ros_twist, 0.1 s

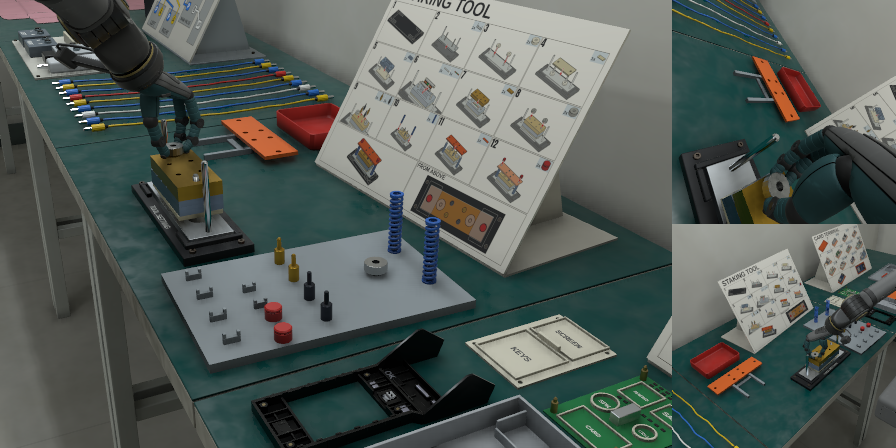R 434 102 87, 0 0 -100, 90 43 0, 18, tips 9 24 104, 19 54 105, 3 55 105. Base. Camera 175 -869 434, 42 81 -42, 89 -46 1

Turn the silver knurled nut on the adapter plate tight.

twist: {linear: {x: -0.003, y: -0.004, z: 0.000}, angular: {x: -0.02, y: -0.02, z: -1.24}}
gripper: {position: 0.002}
thumb: {thumb_x: 0.012, thumb_y: 0.020, thumb_z: -0.010}
index: {index_x: 0.003, index_y: -0.014, index_z: -0.010}
middle: {middle_x: -0.001, middle_y: -0.016, middle_z: 0.001}
cmd_vel: {linear: {x: 0.000, y: 0.000}, angular: {z: 0.00}}
